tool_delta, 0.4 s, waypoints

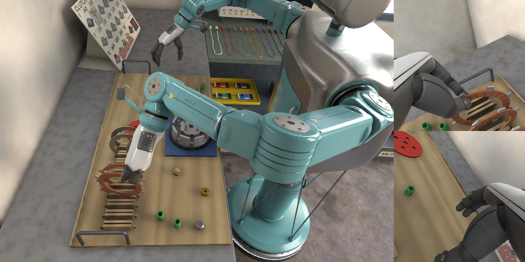R -65 581 945, 0 100 0, -89 0 -46, 79, tips 15 0 124, 24 94 125, 6 94 125. L -125 541 365, -39 92 -1, -4 -1 100, 0, tips 15 -40 124, 17 -53 126, 6 -44 67. Base. Camera 1552, 6 72 69, 100 -8 0

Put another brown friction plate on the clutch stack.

R500500500500500500501t500500500i500500500m500500500 L496511405492498498500t501491497i501509497m500500496 B500500500
